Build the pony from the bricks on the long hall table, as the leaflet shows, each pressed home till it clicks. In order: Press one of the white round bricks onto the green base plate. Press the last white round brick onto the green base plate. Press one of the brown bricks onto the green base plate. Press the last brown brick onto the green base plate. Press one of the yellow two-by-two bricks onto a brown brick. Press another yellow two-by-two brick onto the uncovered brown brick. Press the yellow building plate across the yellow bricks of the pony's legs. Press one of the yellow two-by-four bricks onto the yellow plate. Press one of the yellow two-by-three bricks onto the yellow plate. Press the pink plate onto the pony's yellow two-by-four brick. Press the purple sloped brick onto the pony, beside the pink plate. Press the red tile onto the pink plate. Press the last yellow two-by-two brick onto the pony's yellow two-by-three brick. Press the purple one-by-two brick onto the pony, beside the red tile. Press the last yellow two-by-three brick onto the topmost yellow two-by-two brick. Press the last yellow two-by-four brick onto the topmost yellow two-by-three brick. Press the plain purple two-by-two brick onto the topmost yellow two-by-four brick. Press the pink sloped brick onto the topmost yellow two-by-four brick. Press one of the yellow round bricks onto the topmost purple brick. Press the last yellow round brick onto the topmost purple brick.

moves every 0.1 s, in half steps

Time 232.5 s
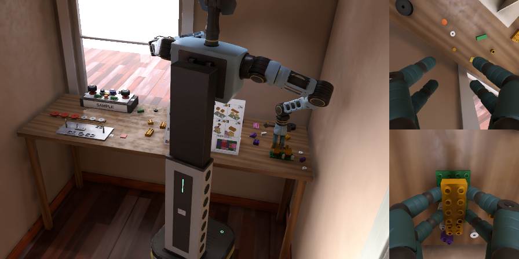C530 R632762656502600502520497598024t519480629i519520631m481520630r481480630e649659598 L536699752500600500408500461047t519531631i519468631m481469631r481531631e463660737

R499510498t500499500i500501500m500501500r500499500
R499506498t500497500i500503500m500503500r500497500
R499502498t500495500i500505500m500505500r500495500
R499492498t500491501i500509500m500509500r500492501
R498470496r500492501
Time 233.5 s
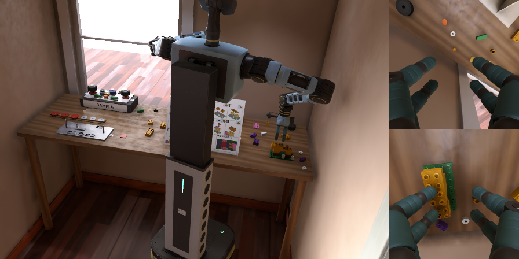C530 R636752663502600502529498596045t519469631i519531631m481531630r481469631e650657599 L537699752500600500408500461047t519531631i519468631m481469631r481531631e463660737

R557482612498548501500e508530581
R556494615498552501500
R556506615500554500500
R556516615500554500500
R555532609502550499500
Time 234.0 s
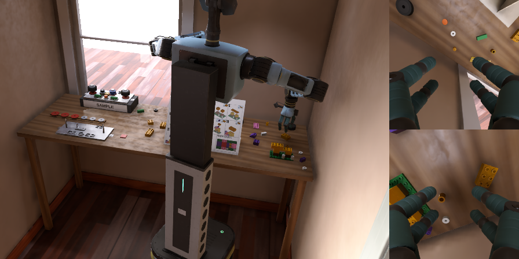C530 R649752689500600499564500577045t519469631i519531631m481531630r481469631e650664617 L537699752500600500408500461047t519531631i519468631m481469631r481531631e463660737

R552544602502546499500
R539554581502538499500
R529554559502530499500
R516542532t500499500
hold
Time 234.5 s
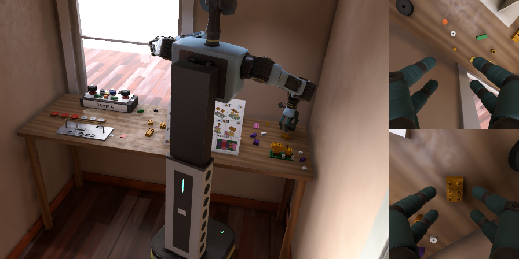C530 R656762703499600500580501560045t519469631i519531631m481531630r481469631e644673635 L537699752500600500408500461047t519531631i519468631m481469631r481531631e463660737

hold
hold
hold
hold
R498518496500502500500t500502500i500497500m500497500r500504500
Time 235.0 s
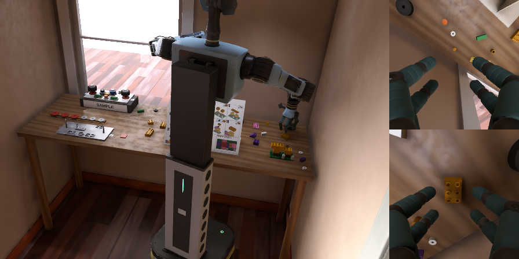C530 R656762703500600500580500560046t519469631i519531631m481531630r481469631e644673635 L537699752500600500408500461047t519531631i519468631m481469631r481531631e463660737

R496536493t500508499i500487498m500487498r500514497
R496548493t500503500i500495499m500495500r500506499
R499550494t500500501i500502501m500501501r500498501
R498544496t500497501r500494501
R498534496i500504501r500495501
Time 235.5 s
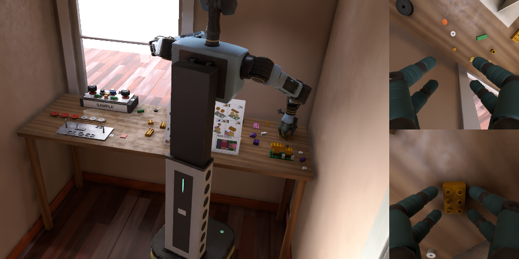C530 R656772702500600500581501559040t519471631i519528631m481528631r481473631e640677638 L537699752500600500408500461047t519531631i519468631m481469631r481531631e463660737

R499522498
R499514498
hold
hold
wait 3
R498496496t500512500i500488500m500488500r500512500
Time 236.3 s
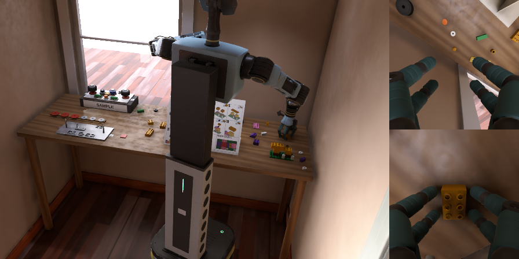C530 R656774702500600500580500559041t519471631i519529631m481529631r481472631e638679639 L537699752500600500408500461047t519531631i519468631m481469631r481531631e463660737

hold
Rt500512500i500488500m500488500r500512500
Rt500508496i500487495m500487495r500512495
Rt500519490i500469484m500469484r500530484
Rt500529483i500455470m500456470r500543471
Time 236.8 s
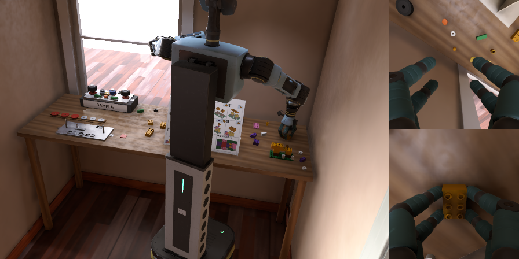C530 R656774702500600500580500559026t519479631i519521631m481521631r481479631e639679639 L537699752500600500408500461047t519531631i519468631m481469631r481531631e463660737

Rt500530484i500456470m500456470r500544471
Ri500456470m500456470r500543471
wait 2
R498478496e510484497
R497458495499498498500
R495430480499490498500
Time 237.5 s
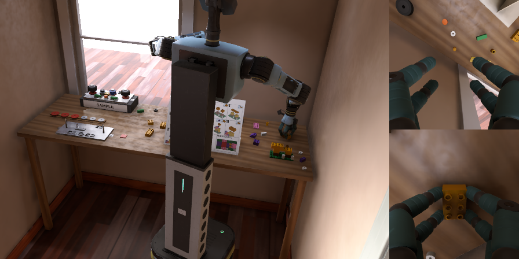C530 R656772702500600500580500560024t519480630i519521631m481520631r481480631e640677638 L537699752500600500408500461047t519531631i519468631m481469631r481531631e463660737

R491414462500478500500
R485406436500466500500
R479406410500456500500
R475418390498450501500
R471434376499446503500
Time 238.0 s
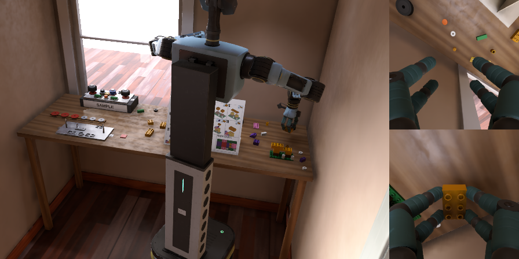C530 R654756692501600501567499574024t519480630i519521631m481520631r481480631e650666620 L537699752500600500408500461047t519531631i519468631m481469631r481531631e463660737

R468452366499444503500
R468468362498444501500
R468488360496446502500
R468508366496452502500
R474530392496462502500
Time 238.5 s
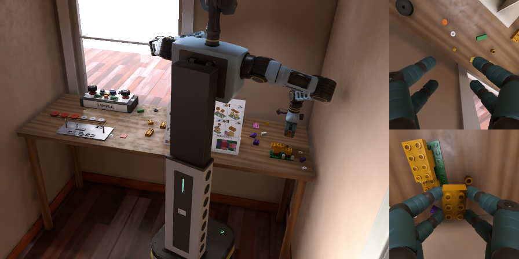C530 R648748665501600501535499594024t519480630i519521631m481520631r481480631e650654596 L537699752500600500408500461047t519531631i519468631m481469631r481531631e463660737

R481546425498474501500
R491540458
R495524480
hold
hold
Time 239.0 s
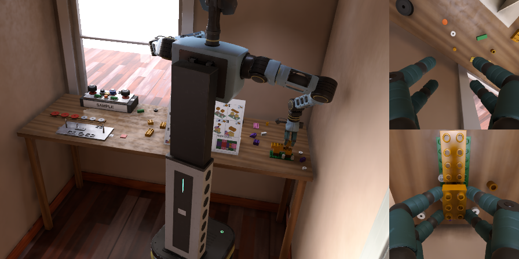C530 R645755653501600500521500598024t519480630i519521631m481520631r481480631e649652593 L537699752500600500408500461047t519531631i519468631m481469631r481531631e463660737

Rt499528486i500456469m500456469
hold
hold
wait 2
R497500499502498499500
R500504500504498498500
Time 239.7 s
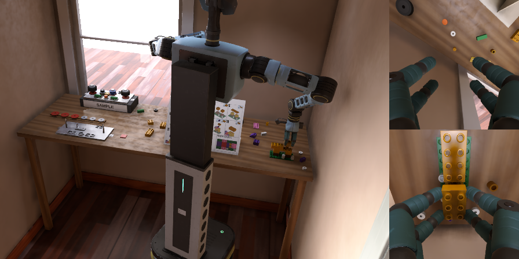C530 R645755653501600500521500598024t518480630i519520631m481520631r481480631e649652593 L537699752500600500408500461047t519531631i519468631m481469631r481531631e463660737

R500508500504496498500
R500510500
R500510500
R497510499
R497512499
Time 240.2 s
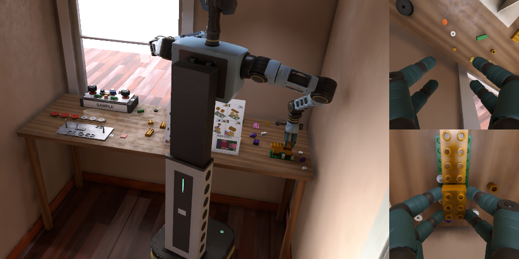C530 R646757653501600502519498598024t518480630i519520631m481520631r481480631e649653593 L537699752500600500408500461047t519531631i519468631m481469631r481531631e463660737

hold
R496506500
R496506500
R497508499
R497512499
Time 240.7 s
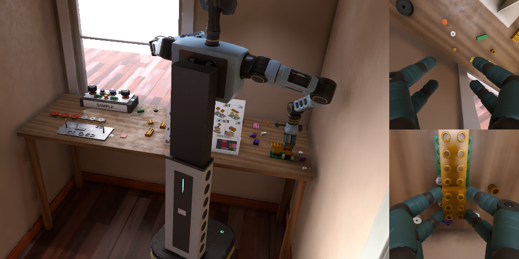C530 R645759653501600502519498598024t518480630i519520631m481520631r481480631e649654594 L537699752500600500408500461047t519531631i519468631m481469631r481531631e463660737

R497512499
R497512499
R497512499
R499512498
R499516498
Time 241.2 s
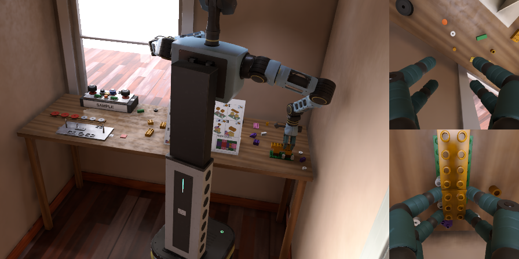C530 R645761653502600502519498598024t518480630i519520631m481520631r481480630e649656595 L536699752500600500408500461047t519531631i519468631m481469631r481531631e463660737

R499522498
R499526498t500530485i500457471m500456470
hold
R498526496501500502500
hold
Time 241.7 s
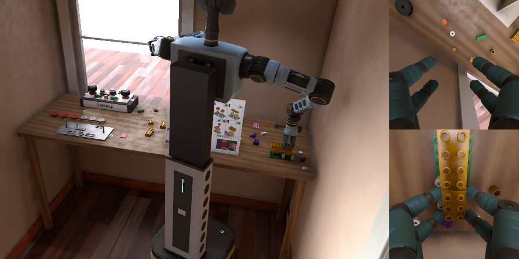C530 R645761653502600502519498598024t518480630i519520631m481520631r481480630e649656595 L536699752500600500408500461047t519531631i519468631m481469631r481531631e463660737

R504502500500500500500 L504500500
R502502499
hold
hold
hold
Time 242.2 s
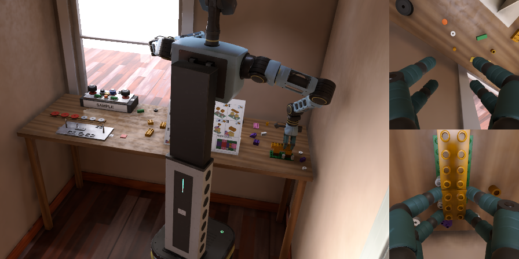C530 R645761653502600502519498598024t518480630i519520631m481520631r481480630e649656595 L536699752500600500408500461047t519531631i519468631m481469631r481531631e463660737

hold
R498502496501500502500
hold
R498500496
R498500496500502500500
hold
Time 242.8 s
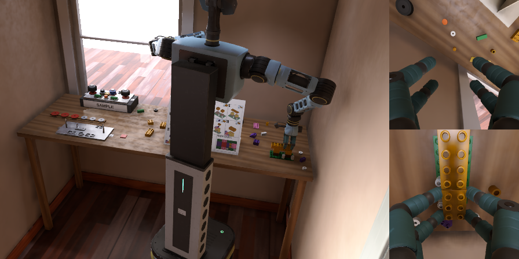C530 R645761653501600502519498598024t518480630i519521631m481520631r481480630e649655595 L537699752500600500408500461047t519531631i519468631m481469631r481531631e463660737

hold
R498502496
R499506498
R499512498
R499520498
R499524498
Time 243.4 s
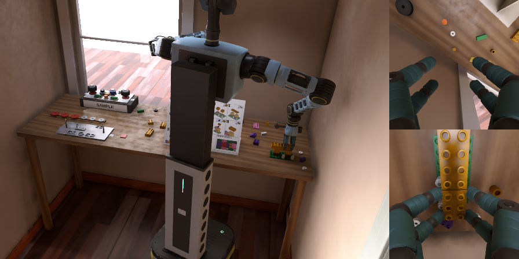C530 R645761653502600502520498598024t518480630i519521631m481520631r481480630e649656595 L536699752500600500408500461047t519531631i519468631m481469631r481531631e463660737

R499528498
hold
hold
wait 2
R499520498t500516494i500475489m500475489r500525489
R499516498t500501500i500501500m500501500r500501500
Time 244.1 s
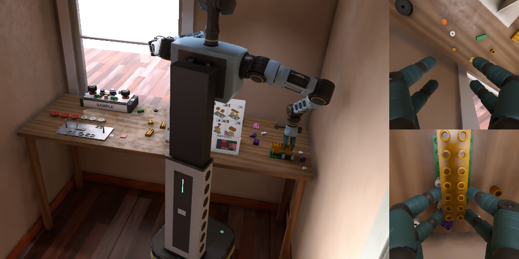C530 R645762653502600502520497598024t518480630i519521631m481521631r481480630e649656595 L536699752500600500408500461047t519531631i519468631m481469631r481531631e463660737

R499514498t500498500i500502500m500502500r500498500
R499510498t500496500i500504500m500504500r500496500
R500500500t500491500i500508500m500508500r500491500
R497488499t500490501i500508500m500509500r500490500
R496468497t500494501i500506500m500506500r500493500
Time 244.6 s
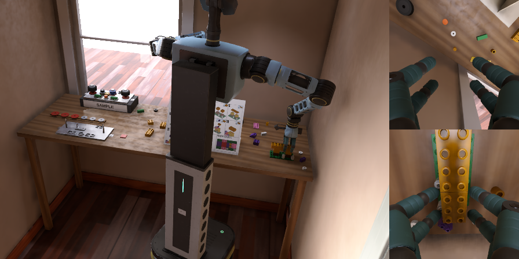C530 R646763653501600502520498598041t518471630i519529631m481529631r481472630e649657595 L537699752499600500408500461047t519531631i519468631m481469631r481531631e463660737

R495448503500496500500r500497501
R489434528500484496500i500501500
R480430559499468494500
R470438588499454489500
R461450608499444489500
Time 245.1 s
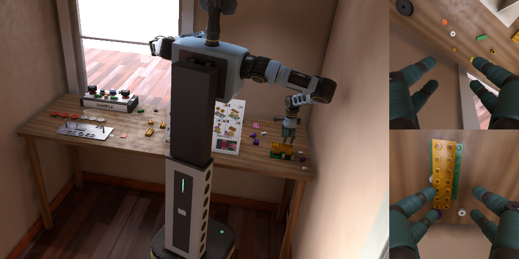C530 R643751661504600502505498600046t518469631i519531631m481531631r481469631e650655596 L537699752500600500408500461047t519531631i519468631m481469631r481531631e463660737

R456464619500436487500
R455474622502432486500
R453484623504426485500e499542598
R454490625506424486500
R454498625508422485500
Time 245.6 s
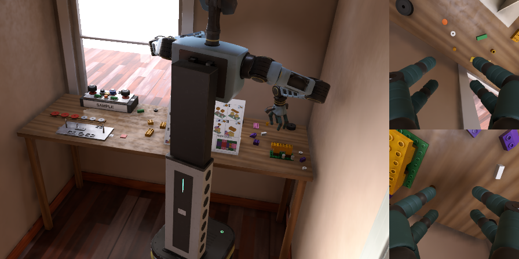C530 R634746686511599507458499591046t518469631i519531631m481531631r481469631e650664614 L537699752500600500408500461047t519531631i519468631m481469631r481531631e463659737

R454502625511422486500
R453510623512422488500
R453516623514422489500
R457524621514424489500
R458534619515428490500
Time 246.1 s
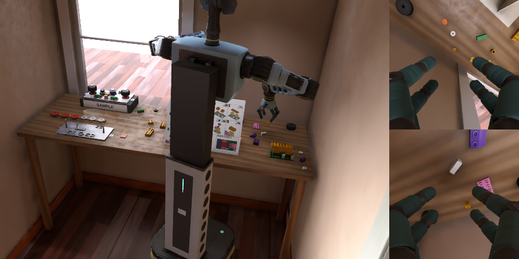C530 R625749712512597521416499555046t518469631i519531631m481531631r481469631e645670633 L536699752500600500408500461047t519531631i519468631m481469631r481531631e463659737

R459546613514434493500
R462554605513440496500
R470560584512450497500
R478560560510462497500
R487544533508476498500
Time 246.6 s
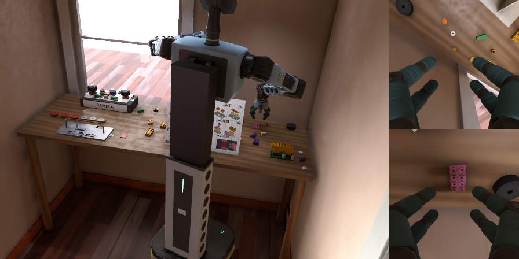C530 R618758731506595531402500519046t518469631i519531631m481531631r481469631e636676648 L536699752500600500408500461047t519531631i519468631m481469631r481531631e463659737

hold
hold
hold
hold
hold
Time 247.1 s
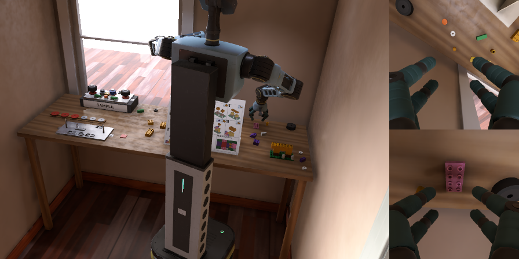C530 R617763734504594534401500512046t518469631i519531631m481531631r481469631e634677649 L536699752500600500408500461047t519531631i519468631m481469631r481531631e463659737

hold
R501516506500504500500i500499500m500499500r500501500e487502515
R500532513500508500500t500505499i500492499m500491499r500509498
R502544517500508500500t501500500i500499500m500499500r500501500
R502546517t500507499i500489498m500489498r500511498
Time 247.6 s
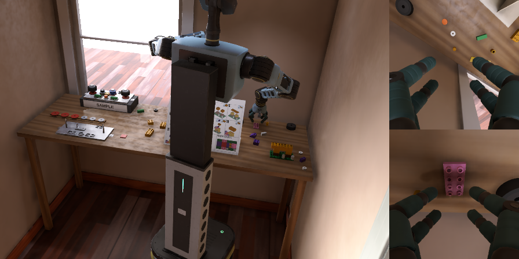C530 R618767736504594534401499515040t518471630i519527630m481527631r481473631e631679652 L536699752500600500408500461047t519531631i519468631m481469631r481531631e463659737

R503540514t500500501i500502501m500502501r500498501
R501530511502502499500
R500520504m500505501r500495501
R501512502
Rt500499500
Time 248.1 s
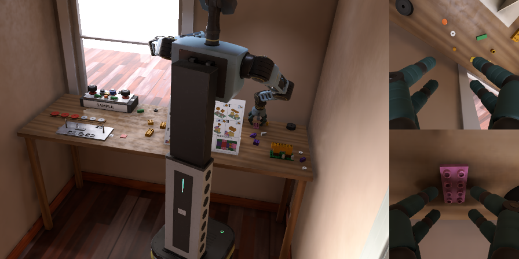C530 R618773739505594534401500516041t518472631i519529631m481528631r481472631e625682655 L536699752500600500408500461047t519531631i519468631m481469631r481531631e463659737

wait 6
R500498496
hold
hold
hold
R498498496t500506500i500494500m500494500r500506500
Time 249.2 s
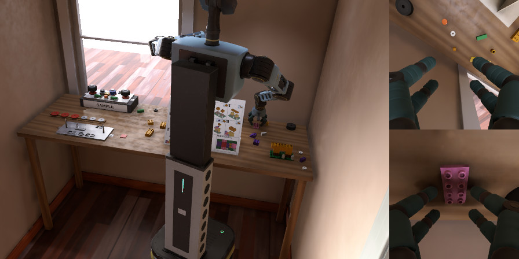C530 R618774739505594534401500516041t518471631i519529631m481529631r481471631e625682655 L536699752500600500408500461047t519531631i519468631m481469631r481531631e463659737

Rt500512500i500488500m500488500r500512500
Rt500512500i500487500m500487500r500512500
Rt500512500i500487500m500487500r500513500
Rt500506498i500491497m500491497r500509497
Rt500508497i500488496m500490496r500510496
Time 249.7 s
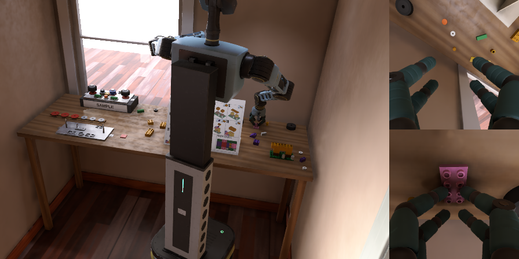C530 R618773739505594534401500516013t518485631i519515631m481512630r481488630e625682655 L536699752500600500408500461047t519531631i519468631m481469631r481531631e463659737

Rt500508497i500488495m500490496r500510496
Rt500509497i500487495m500491497r500509497
Rt500510497i500486495m500493498r500507498
Ri500485495m500494498r500506498
R499494498t500511496i500483494m500493497r500507497
R499482498t500512496i500482493m500492496r500508496
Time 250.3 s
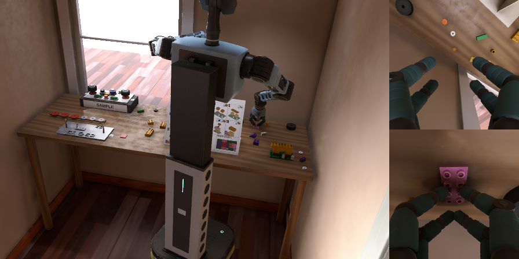C530 R618773739505594534401500516013t518485631i519515631m481506628r481494628e625682655 L536699752500600500408500461047t519531631i519468631m481469631r481531631e463660737

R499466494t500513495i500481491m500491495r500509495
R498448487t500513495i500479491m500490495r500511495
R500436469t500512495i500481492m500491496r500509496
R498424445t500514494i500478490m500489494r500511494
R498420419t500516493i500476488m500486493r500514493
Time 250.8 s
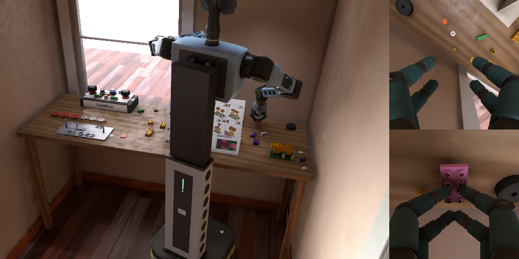C530 R618762734506594534401500516013t518486631i519515631m481506628r481494628e633677650 L536699752500600500408500461047t519531631i519468631m481469631r481531631e463660737

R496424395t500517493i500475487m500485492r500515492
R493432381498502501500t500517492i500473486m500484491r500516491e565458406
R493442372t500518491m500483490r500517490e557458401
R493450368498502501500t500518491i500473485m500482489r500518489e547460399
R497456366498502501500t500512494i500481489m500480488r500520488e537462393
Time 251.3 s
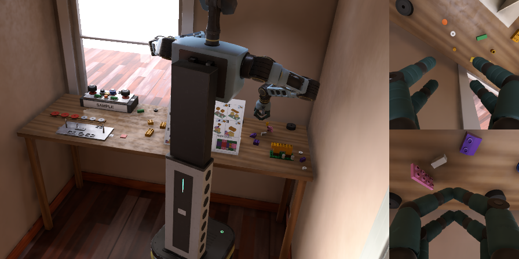C530 R617749709506594534402500517000t518494627i519505627m481505628r481495628e647669630 L536699752500600500408500461047t519531631i519468631m481469631r481531631e463660737

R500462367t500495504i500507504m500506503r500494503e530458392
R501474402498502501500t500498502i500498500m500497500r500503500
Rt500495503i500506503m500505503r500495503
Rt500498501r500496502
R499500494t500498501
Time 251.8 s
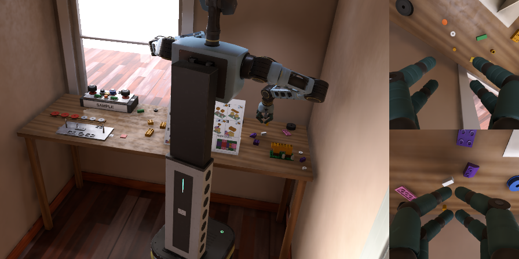C530 R617745695506594534402500518003t518490631i519509630m481509630r481491630e650664616 L537699752500600500408500461047t519531631i519468631m481469631r481531631e463660737

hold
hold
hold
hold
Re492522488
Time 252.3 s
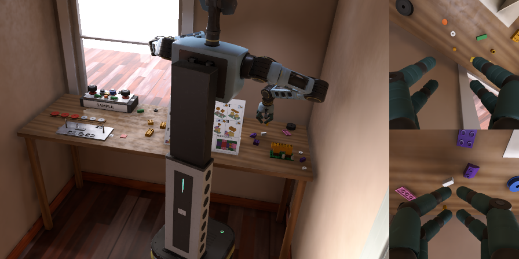C530 R617745694506594534402500518005t518489631i519511631m481511631r481489631e650664615 L536699752500600500408500461047t519531631i519468631m481469631r481531631e463660737

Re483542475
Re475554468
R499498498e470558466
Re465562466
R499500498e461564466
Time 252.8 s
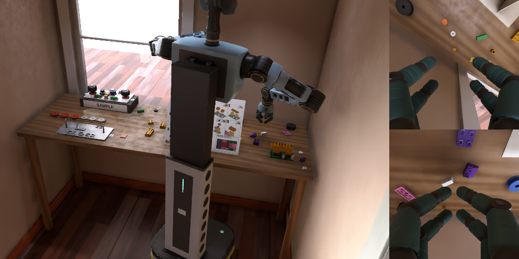C530 R617745695506594533402499518005t518489631i519511631m481511631r481489631e646673609 L536699752500600500408500461047t519531631i519468631m481469631r481531631e463660737

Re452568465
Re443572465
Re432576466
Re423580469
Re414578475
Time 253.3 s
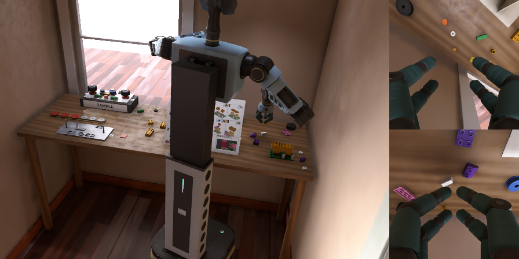C530 R617745695505594534402499518005t518489631i519511631m481511631r481489631e634688603 L536699752500600500408500461047t519531631i519468631m481469631r481531631e463660737

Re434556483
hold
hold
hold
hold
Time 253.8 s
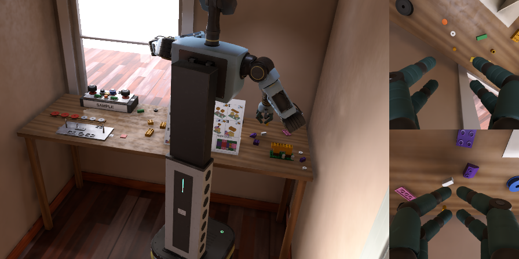C530 R617745695506594533402500518005t518489631i519511631m481511631r481489631e626695600 L536699752500600500408500461047t519531631i519468631m481469631r481531631e463660737

R524502508502496499500t500495500i500505500m500505500r500495500
R551504518500490500500t500483500i500517500m500517500r500483500
R581504529500482500500t500481500i500519500m500520500r500480500
R601502538500474500500i500515500
R612498543502470499500
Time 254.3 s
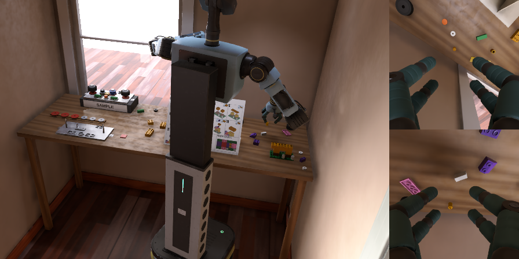C530 R630746700502594534400500507042t518470631i519529631m481529631r481471631e630692604 L536699752500600500408500461047t519531631i519468631m481469631r481531631e463660737

R619496544502466499500r500497500
R619498544502466499500m500501500
R619504544502464499500
R612520543502466499500
R602538540502470499500
